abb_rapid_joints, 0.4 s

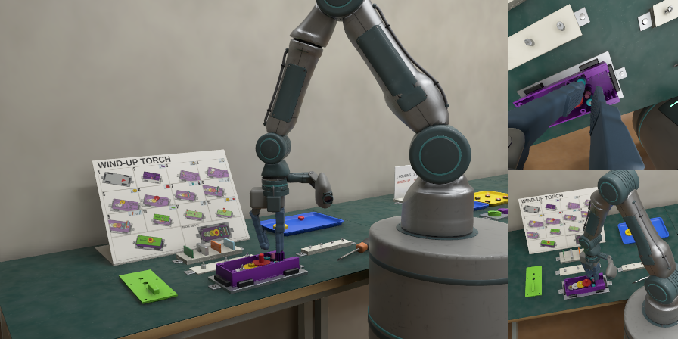R joints -32 26 135 -1 20 -99, 347 199 866, 0 -1 -100, -74 -67 1, 16. Torso joints 181. Base. Camera -553 1026 1245, 76 -64 -15, -65 -76 -2
MoveAbsJ [-32.4,25.8,134.9,-1.3,19.8,-98.8], vmax, fine, tool0;
g_MoveTo 16.4;
Set_torso [181.5];
Set_base [0.0,0.0,0.0];

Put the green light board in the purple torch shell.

MoveAbsJ [-31.4,27.1,125.4,0.4,29.2,-89.6], vmax, fine, tool0;
g_MoveTo 56.4;
Set_base [0.1,-0.1,0.0];
